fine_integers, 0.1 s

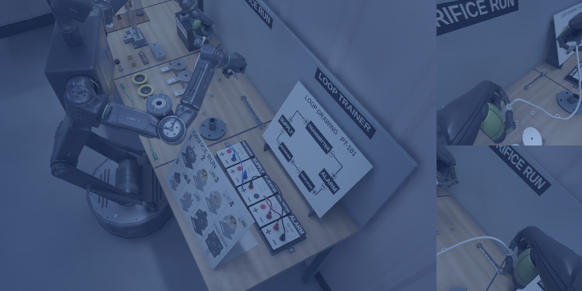R 584 -27 282, 8 7 -99, 81 57 10, 2, tips 16 34 106, 18 58 107, 7 45 63, -10 43 55, -22 42 51. L 488 220 255, -10 -43 -90, -99 -1 12, 2, tips 16 -35 105, 19 -58 106, 7 -45 62, -11 -43 55, -22 -42 51. Base. Camera 412 -1055 1294, 6 56 -82, 99 -11 -1
58425,-2656,28210,14305,27504,1478,220,1610,3430,10586,1824,5828,10744,660,4471,6285,-992,4303,5548,-2210,4245,5054,48826,22041,25454,19622,-19023,3220,177,1629,-3474,10526,1924,-5813,10642,662,-4490,6219,-1055,-4334,5537,-2207,-4240,5054,0,0,0

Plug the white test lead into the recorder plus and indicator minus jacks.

56252,-4744,28426,15291,28653,2536,0,1863,5030,9636,2176,4278,9693,658,4468,6294,-1005,4250,5579,-2158,4200,5018,49087,19880,25793,18555,-18984,4105,0,1630,-3966,10279,2016,-5179,10269,662,-4492,6211,-1035,-4328,5508,-2152,-4214,5071,8,-11,0
